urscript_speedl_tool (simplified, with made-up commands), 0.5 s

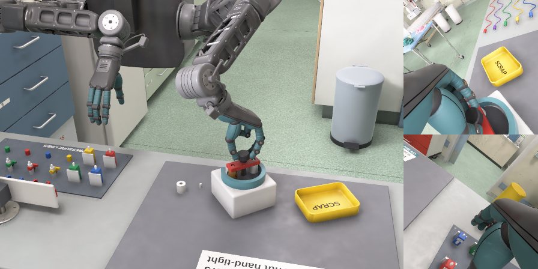R -259 576 1130, 0 100 0, -27 0 -96, 96, tips 15 -12 123, 21 106 124, 4 106 125, -13 107 122. L 80 605 943, -1 100 -1, -94 -1 -33, 23, tips 14 -26 124, 24 -63 125, 6 -65 125, -10 -43 56. Camera 753, -2 50 86, 100 3 0

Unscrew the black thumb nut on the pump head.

right: speedl(in_tool([0.000, 0.000, 0.000, 0.00, 0.00, 0.00]), a=5)
right: rq_move(0)
right: set_thumb([0.000, 0.000, 0.000])
right: set_index([0.000, 0.000, 0.000])
right: set_middle([0.000, 0.000, 0.000])
right: set_ring([0.000, 0.000, 0.000])
left: speedl(in_tool([0.000, 0.000, 0.002, 0.00, 0.00, 1.23]), a=5)
left: rq_move(156)
left: set_thumb([0.002, 0.027, 0.004])
left: set_index([0.001, -0.020, 0.003])
left: set_middle([0.000, -0.018, 0.003])
left: set_ring([0.000, 0.003, 0.010])
